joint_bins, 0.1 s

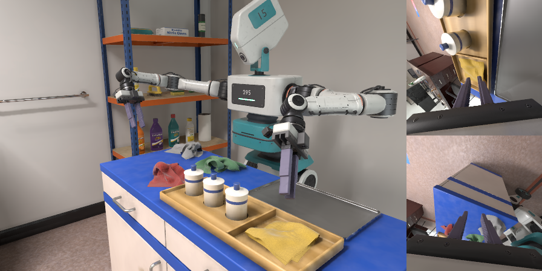R joints 104 57 -94 67 -57 93 -91, 528 -328 126, 1 50 -87, -97 -21 -13, 40. L joints 109 81 -107 109 -126 72 -46, 537 522 89, 57 39 -73, -78 -3 -62, 21. Torso joints 218. Base. Camera 1115 934 404, -59 -77 -24, -79 61 -1

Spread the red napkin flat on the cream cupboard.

128 128 128 128 128 128 128 79 132 128 133 129 142 136 123 47 128 128 128 128
